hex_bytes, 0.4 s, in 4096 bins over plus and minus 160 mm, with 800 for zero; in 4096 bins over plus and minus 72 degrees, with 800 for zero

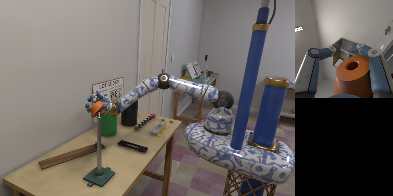R -228 268 825, -26 -44 -86, 19 85 -49, 54, tips 0 -18 146, 20 12 147, -56 32 151. Base. Camera 651, 2 28 96, 100 -6 0

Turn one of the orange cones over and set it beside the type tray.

800800800800800800B8B8008008008027DD7F38957AF7E6800800800
